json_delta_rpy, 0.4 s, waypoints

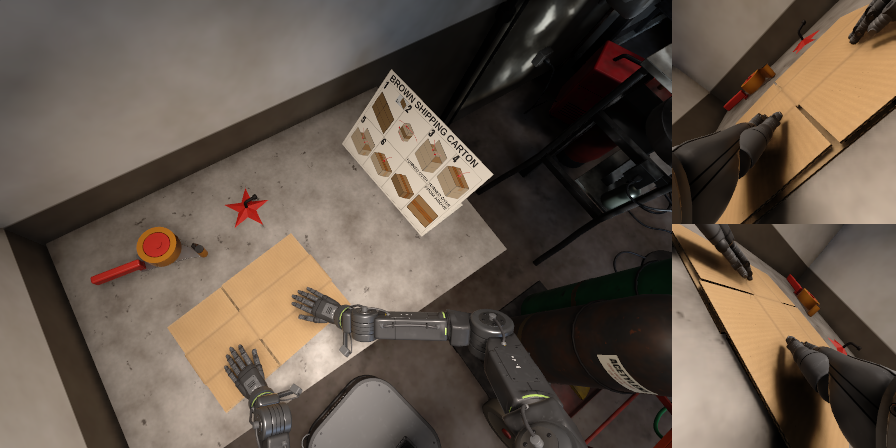R 503 -158 752, 9 2 -100, 94 32 10, 26, tips 46 87 62, 22 121 81, 4 131 83, -15 122 82, -34 104 70. L 514 76 749, 9 0 -100, -99 7 -9, 26, tips 47 -87 63, 25 -121 78, 3 -132 82, -15 -122 81, -33 -103 71. Base. Camera 457 -52 1821, 19 -30 -94, -71 -70 8

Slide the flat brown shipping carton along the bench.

{"right": {"position": {"x": -6.9, "y": -39.2, "z": 16.4}, "rotation": {"roll": 0.1, "pitch": 1.5, "yaw": 2.0}, "grip": 0.24, "thumb": {"thumb_x": 0.0, "thumb_y": -0.1, "thumb_z": 0.1}, "index": {"index_x": -0.9, "index_y": -2.4, "index_z": 1.9}, "middle": {"middle_x": -2.0, "middle_y": -10.7, "middle_z": 10.6}, "ring": {"ring_x": 0.0, "ring_y": -2.8, "ring_z": 2.9}, "little": {"little_x": -0.5, "little_y": 0.0, "little_z": 0.3}}, "left": {"position": {"x": -16.8, "y": -37.6, "z": 18.3}, "rotation": {"roll": 0.0, "pitch": 1.0, "yaw": 2.0}, "grip": 0.29, "thumb": {"thumb_x": 0.3, "thumb_y": -0.4, "thumb_z": 0.3}, "index": {"index_x": -2.0, "index_y": 0.0, "index_z": 3.0}, "middle": {"middle_x": 3.0, "middle_y": 6.8, "middle_z": 7.7}, "ring": {"ring_x": 1.1, "ring_y": 2.0, "ring_z": 2.0}, "little": {"little_x": -0.1, "little_y": 0.0, "little_z": 0.0}}, "base": {"forward": 0.1, "left": -0.1, "turn_left": 0.0}}
